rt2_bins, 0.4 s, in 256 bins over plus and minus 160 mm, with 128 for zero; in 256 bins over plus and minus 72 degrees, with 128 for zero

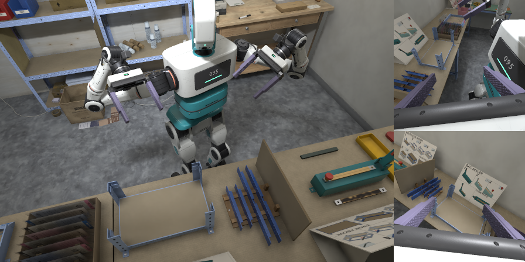R 241 -385 1250, 86 -1 -51, 8 -98 17, 128. L 317 43 1229, -13 -81 -58, -99 4 16, 128. Base. Camera 866 -544 1835, -56 34 -75, 56 83 -4

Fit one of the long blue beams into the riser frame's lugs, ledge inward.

0 129 128 128 128 128 128 0 128 128 128 128 128 128 0 173 125 114
